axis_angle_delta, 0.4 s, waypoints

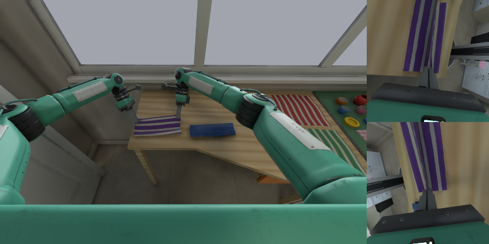R 635 29 797, -49 16 -86, 87 4 -49, 2. L 614 251 792, -45 -38 -81, -87 -4 50, 2. Base. Head 0 52. Camera 132 2 1394, 61 0 -79, 0 -100 0

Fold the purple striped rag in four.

right position: 2.2 0.2 -1.5; rotation: -0.22 0.97 0.11 3.6; gripper: 0.2
left position: 1.7 0.1 -1.7; rotation: 0.16 0.99 0.01 4.3; gripper: 0.0
base: 0.0 0.0 0.0
